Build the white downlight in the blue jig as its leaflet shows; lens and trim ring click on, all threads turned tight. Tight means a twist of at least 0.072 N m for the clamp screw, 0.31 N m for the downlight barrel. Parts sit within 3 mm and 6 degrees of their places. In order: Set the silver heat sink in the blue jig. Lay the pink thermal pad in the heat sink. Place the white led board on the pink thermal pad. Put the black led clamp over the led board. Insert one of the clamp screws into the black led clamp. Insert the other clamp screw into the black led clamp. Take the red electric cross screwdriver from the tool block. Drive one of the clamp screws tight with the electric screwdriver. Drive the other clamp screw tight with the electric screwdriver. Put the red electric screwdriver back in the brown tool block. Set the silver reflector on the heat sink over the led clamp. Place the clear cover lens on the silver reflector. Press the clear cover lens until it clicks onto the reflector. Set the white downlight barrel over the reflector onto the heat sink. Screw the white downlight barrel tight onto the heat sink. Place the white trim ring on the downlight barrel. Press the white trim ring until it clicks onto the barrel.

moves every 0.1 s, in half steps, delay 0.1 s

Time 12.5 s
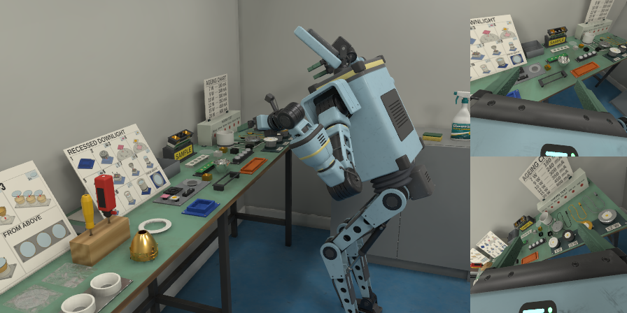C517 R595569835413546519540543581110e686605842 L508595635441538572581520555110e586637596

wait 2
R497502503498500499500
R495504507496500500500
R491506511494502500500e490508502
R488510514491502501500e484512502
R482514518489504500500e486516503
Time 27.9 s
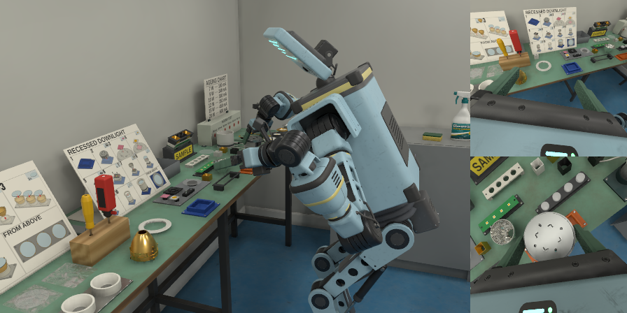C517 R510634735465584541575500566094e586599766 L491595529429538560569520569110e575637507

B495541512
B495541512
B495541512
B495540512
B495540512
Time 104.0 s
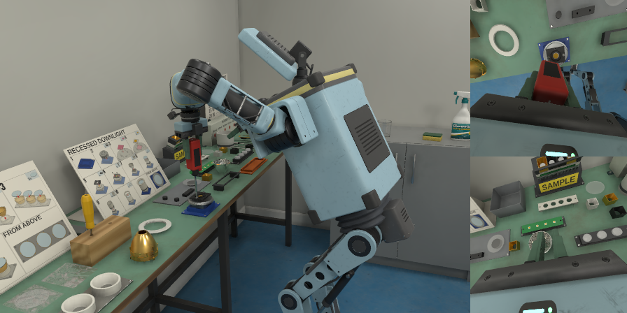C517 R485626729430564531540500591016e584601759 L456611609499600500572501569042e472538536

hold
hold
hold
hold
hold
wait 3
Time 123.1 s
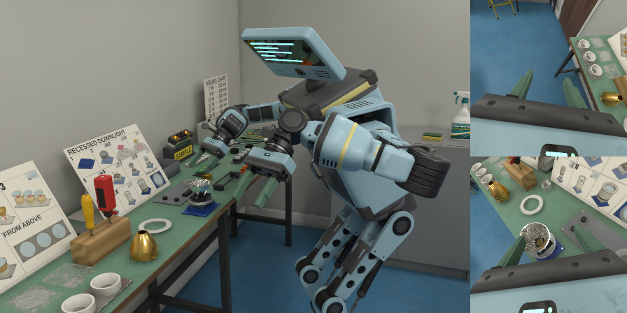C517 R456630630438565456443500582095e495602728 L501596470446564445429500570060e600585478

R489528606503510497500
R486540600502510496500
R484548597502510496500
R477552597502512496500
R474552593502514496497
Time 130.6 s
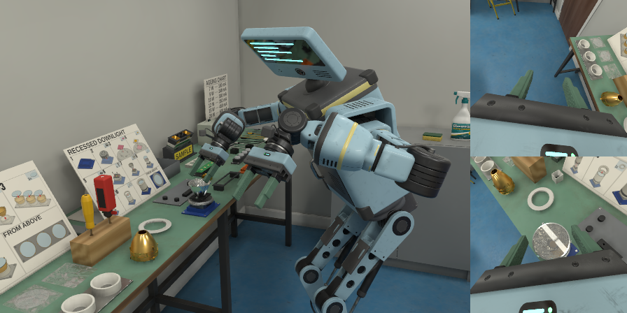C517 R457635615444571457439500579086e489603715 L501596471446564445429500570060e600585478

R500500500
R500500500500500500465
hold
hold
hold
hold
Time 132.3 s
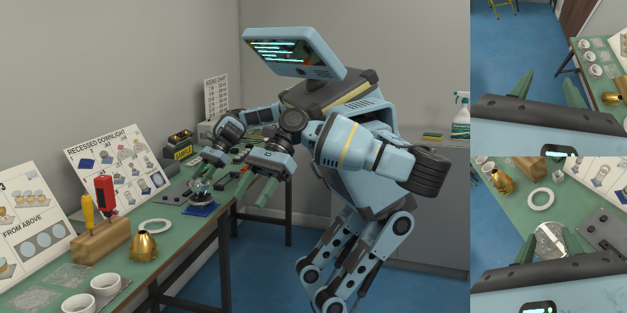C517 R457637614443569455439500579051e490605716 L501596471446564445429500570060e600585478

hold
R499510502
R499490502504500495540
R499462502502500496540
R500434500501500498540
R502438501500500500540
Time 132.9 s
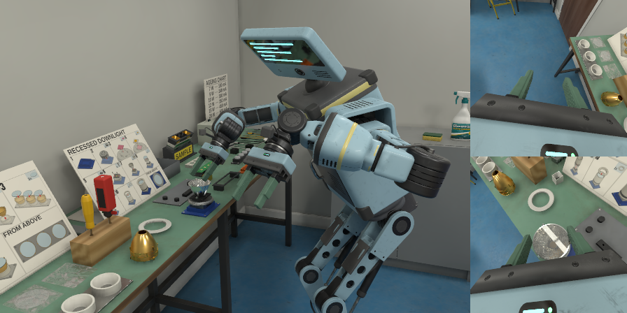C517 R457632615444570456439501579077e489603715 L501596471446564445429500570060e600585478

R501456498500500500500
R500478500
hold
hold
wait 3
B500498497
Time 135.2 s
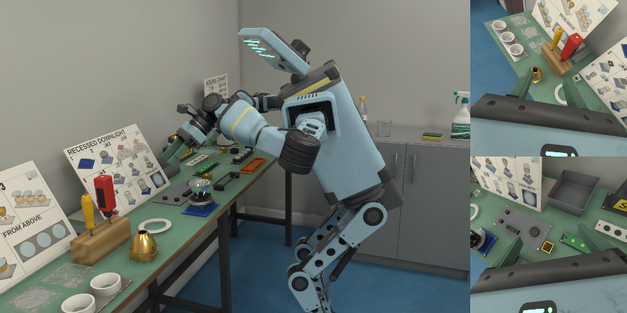C517 R456624703432571481473501596110e522598783 L442596553430564469461501592060e537585521

hold
hold
hold
hold
hold
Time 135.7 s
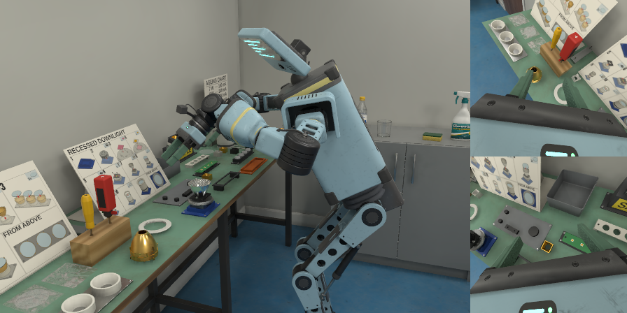C517 R457624702432571481474501596110e523598783 L442596553430564470461500592060e536585521

hold
R502502520500506496500
R505506545499512491500
R510510576501518487500
R514514597501524483500
R516514608500528480500
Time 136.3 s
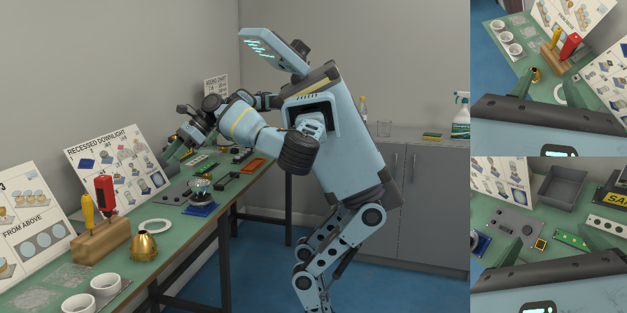C517 R458625712435574486481502598110e527597788 L442596553429564470461500592060e536585522

R514514612500530480500
R514514612501530481500
R517514611501528481500
R517514611500528480500
R517514611500530480500
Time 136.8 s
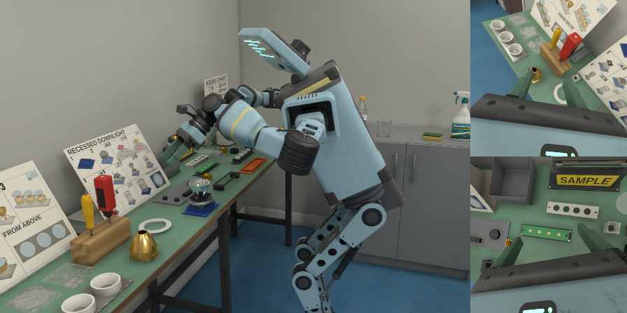C517 R463629741447585502508503600110e541594798 L442596553429564470461500592060e536585522

R516514608500528480500
R516512608500528480500e534486516
R517512611495530481500e536484517
R518512609492530482500
R518514607490528483500
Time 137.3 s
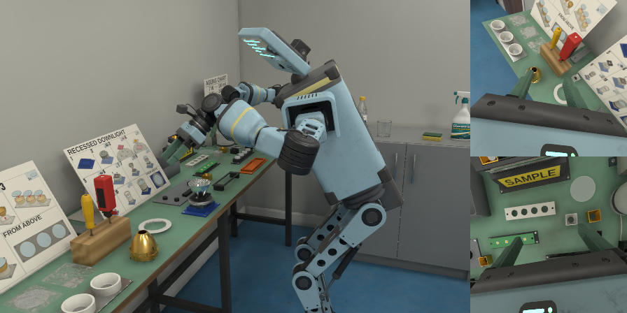C517 R467633771466593511535502594110e552591804 L442596553429564470461500592060e536585522

R516510608490528483500
R517512606490530483500
R515512606489530485500
R515512606489528485500
R517512605491528485500
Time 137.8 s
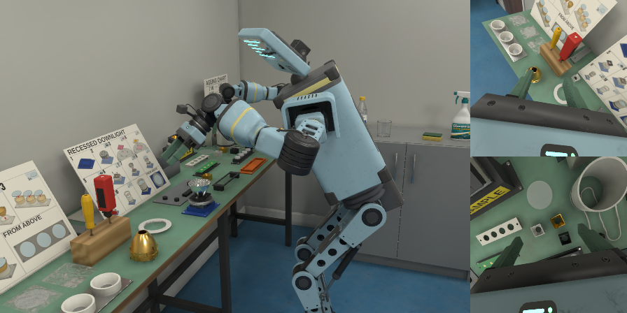C517 R472636800484598508559503580110e557591806 L442596553429564470461500592060e536585522

R515510604491528485500
R515510599491528485500e472494490
R512508576492522488500e470490490
R507504551495514491500
R503502525500506496500
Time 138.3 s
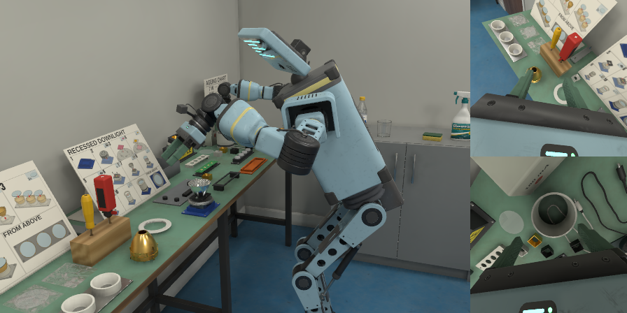C517 R477639825498600500577501563110e552590804 L442596553429564470461500592060e536585522

R501500509
hold
hold
hold
R495518507
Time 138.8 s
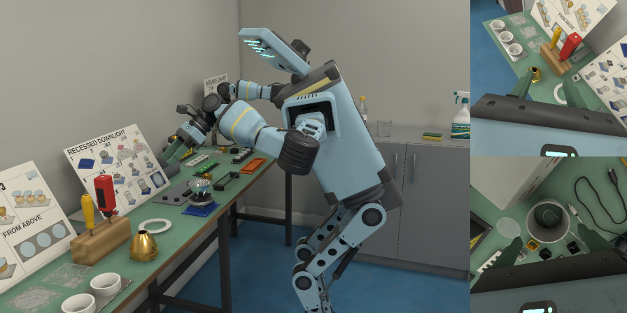C517 R478639829500600500579500561110e550590803 L442596553430564470461500592060e536585522

R492536514
R493550512
R495554507
R499552502
R500540500
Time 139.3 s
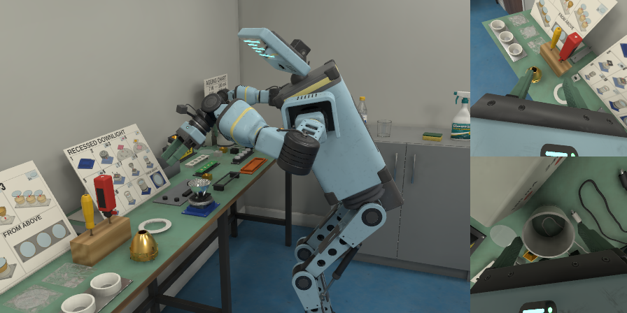C517 R476650831500600500579500561110e548593802 L442596553430564470461500592060e536585522

R498522499
R498508499
hold
R502500501500500500470
hold
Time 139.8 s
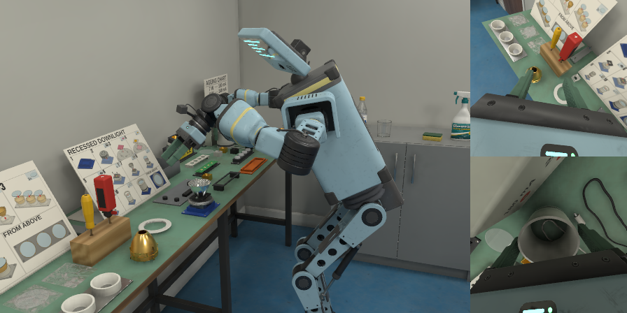C517 R476654831500600500579500561110e547596801 L442596553429564470461500592060e536585522

hold
hold
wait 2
R498480499
R497460492
R490444468500490500500
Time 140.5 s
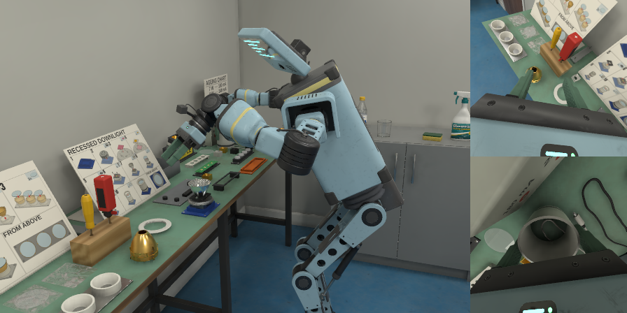C517 R476653831500600500579500561095e547595801 L442596553430564470461500592060e536585522

R480438438500480500500
R473436419500476500500
R472438415500474500500e484476496
R472442415500474500500
R475444420498476499500
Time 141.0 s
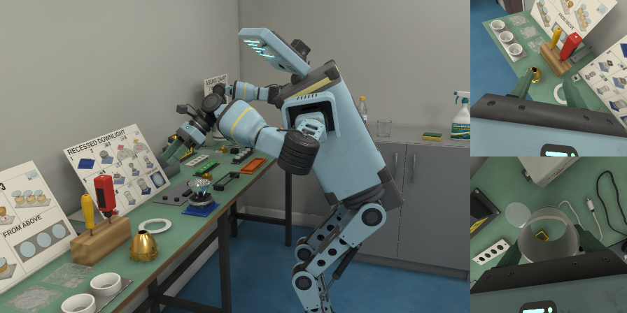C517 R471637815500600501568500574095e546590801 L442596553430564470461500592060e536585522

R480458438498480499500
R485470457500486500500
R493486480
R497494492
hold
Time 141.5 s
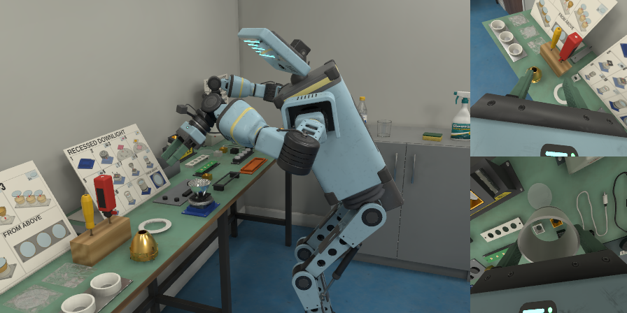C517 R466628801500600500556500583095e541587799 L442596553430564470461500592060e536585522

hold
hold
B499502501
B498505503
B497508505
R501498498 B496512507
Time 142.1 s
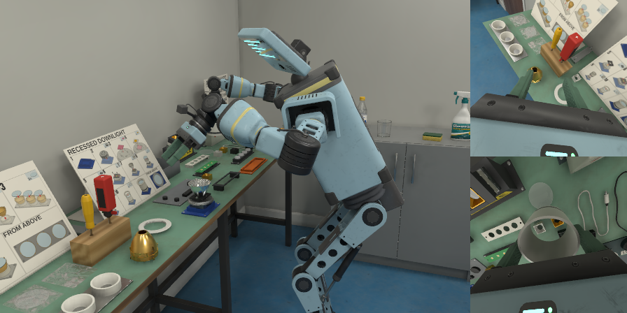C517 R465628800500600500556500583095e541587798 L442596552430564470460500592060e537585520

B495515509
B493518511
B492521513
B491524514
B490527516
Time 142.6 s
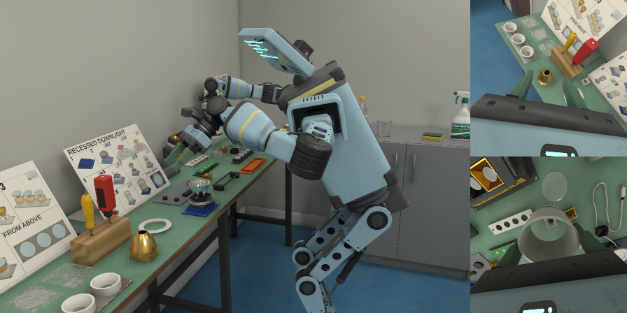C517 R462628786500600500552500585095e538587787 L448596538431564467457500590060e544585510

B489529517
B488531519
B487533520
B486535521
B486537522
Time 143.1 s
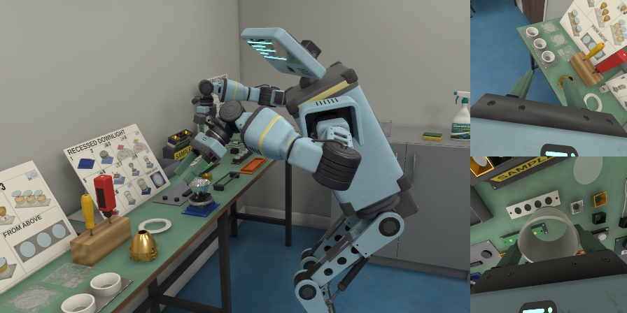C517 R457628761500600500547500588095e533587767 L460596512433564463451500587060e557585491

B486538523
B485538523
B485538523
B485539523
B485539524
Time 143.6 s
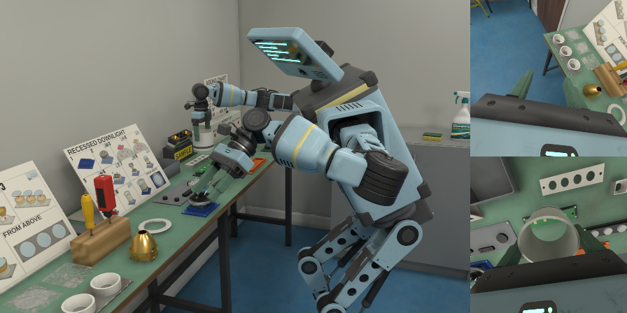C517 R454628728500600500539500592095e528587741 L478596480437564457444500583060e576585468

B485539524
B485538523
B485538522
B486536522
B487534521
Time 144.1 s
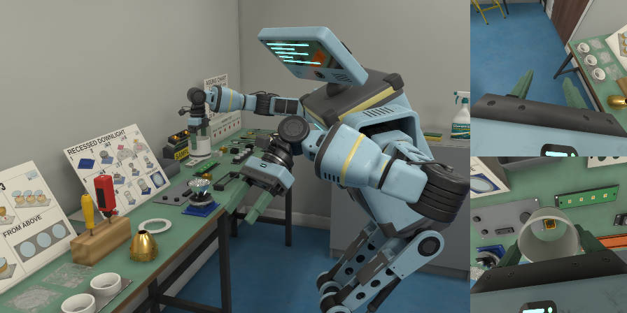C517 R453628694500600500531500595095e526587713 L498596449440564452437500578060e598585445

B487533520
B488531518
B489528517
B491525515
B492523514
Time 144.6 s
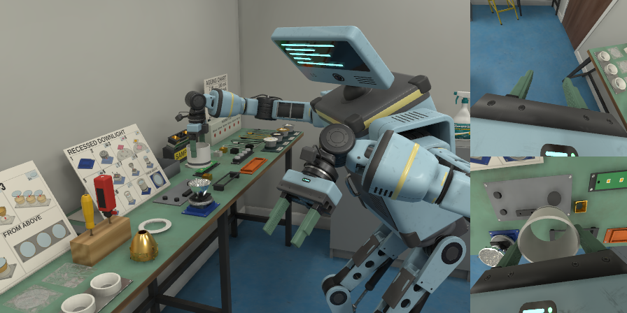C517 R455627666500600500524500597095e526587691 L518596425444564448432500573060e617585429

B492520512
B493517510
B495514508
B496511507
B497508505
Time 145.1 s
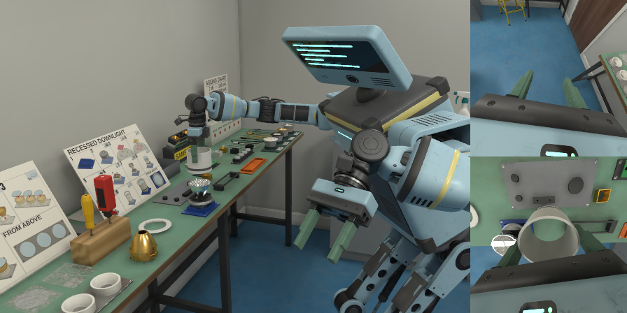C517 R457627650500600500520500598095e527587678 L530596412446564445429500570060e629585420

hold
hold
hold
hold
hold
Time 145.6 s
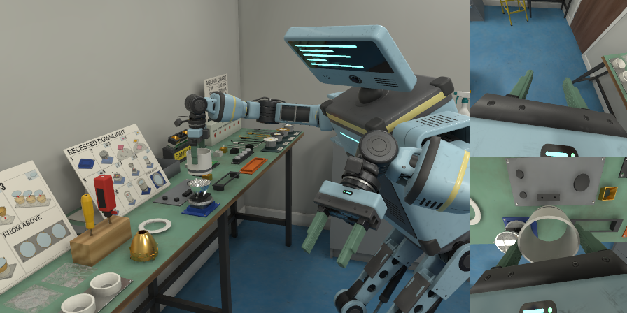C517 R457628647500600500519500598095e527587675 L532596410447564445428500569060e631585418

hold
R500490489500496500500
R502480475500490500500
R502464453500482500500
R502456438500476500500
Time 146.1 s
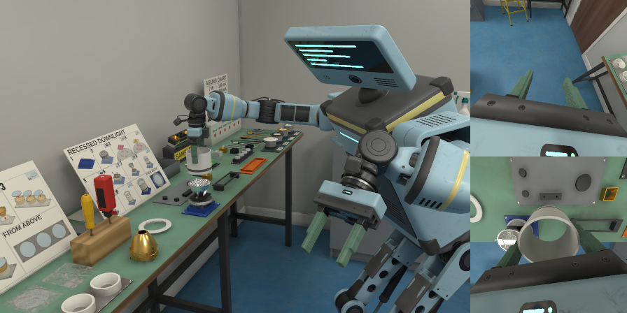C517 R457626644500600500516500599095e526587674 L532596410447564445428500569060e631585418

R504462424500474500500
R507476416500474500500
R508498417500476500500
R509514421500482500500
R507518442500488500500
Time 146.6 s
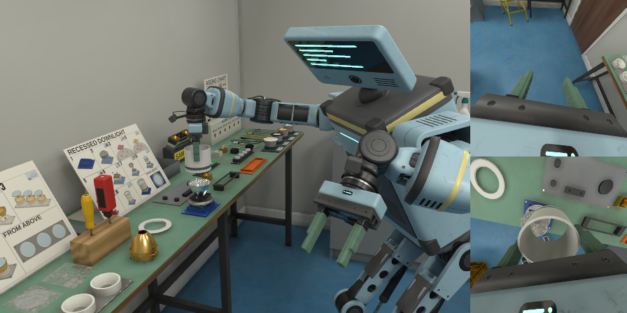C517 R458619624500600500493500600095e520585665 L532596409447564445428500569060e631585418

R505514463e490500483
R502508484498498499500
hold
R500500500500500500500
hold
